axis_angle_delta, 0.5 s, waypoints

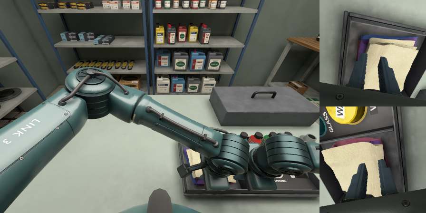R 317 -248 100, 27 1 -96, -96 0 -27, 20. L 317 -140 101, 27 -1 -96, 96 -1 27, 20. Base. Head 0 40. Camera 114 0 546, 77 0 -64, 0 -100 0

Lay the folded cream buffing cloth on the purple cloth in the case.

right position: 4.2 1.3 5.6; rotation: 0.02 -1.00 0.00 3.6; gripper: 2.5
left position: 0.5 6.8 3.1; rotation: -0.67 0.74 -0.08 5.5
head: 0.0 0.1
